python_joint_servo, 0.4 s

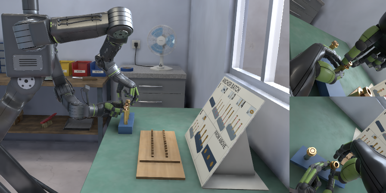R joints 101 17 -122 119 -127 79 -54, 419 -57 118, -2 -1 -100, 97 -24 -2, 30, tips 15 24 124, 24 69 125, 6 69 126, -10 40 66, -22 39 60. L joints 15 5 -79 91 112 90 -5, 413 -54 80, 89 -44 -14, -44 -90 0, 12, tips 15 -32 124, 23 -59 125, 6 -59 125, -10 -43 56, -22 -42 51. Torso joints 439. Base. Camera 186 -1312 441, 24 94 -23, 97 -24 2
right.servo_j([1.761, 0.292, -2.135, 2.082, -2.225, 1.387, -0.934])
right.gripper.move(0.030)
right.move_thumb(0.015, 0.024, 0.124)
right.move_index(0.024, 0.069, 0.125)
right.move_middle(0.006, 0.069, 0.126)
right.move_ring(-0.010, 0.040, 0.066)
right.move_little(-0.022, 0.039, 0.060)
left.servo_j([0.268, 0.079, -1.381, 1.595, 1.957, 1.568, -0.084])
left.gripper.move(0.012)
left.move_thumb(0.015, -0.032, 0.124)
left.move_index(0.023, -0.059, 0.125)
left.move_middle(0.006, -0.059, 0.125)
left.move_ring(-0.010, -0.043, 0.056)
left.move_little(-0.022, -0.042, 0.051)
torso.move(0.439)
base.move(0.000, 0.000, 0.000)

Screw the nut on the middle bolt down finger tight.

right.servo_j([1.795, 0.378, -2.186, 2.140, -2.353, 1.207, -1.133])
right.gripper.move(0.031)
right.move_index(0.024, 0.070, 0.125)
left.servo_j([0.267, 0.079, -1.381, 1.590, 1.959, 1.568, -0.083])
left.gripper.move(0.000)
left.move_thumb(0.015, -0.051, 0.118)
left.move_index(0.022, -0.050, 0.121)
left.move_middle(0.005, -0.048, 0.120)
